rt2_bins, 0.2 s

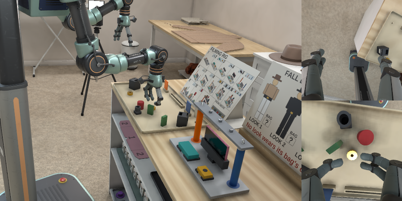R 450 -267 42, -1 0 -100, 16 99 0, 37, tips 0 -28 129, 12 26 131, -12 26 131. L 567 184 218, 0 0 -100, 0 -100 0, 126, tips 0 75 145, 12 -74 147, -12 -74 147. Base. Camera -391 -1278 643, 58 71 -41, 79 -60 8

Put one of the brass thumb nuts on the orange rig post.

0 128 129 121 128 128 128 181 128 128 128 128 128 128 128 128 128 128 128 128 128 128 128 0 128 128 128 128 128 128 128 128 128 128 128 128
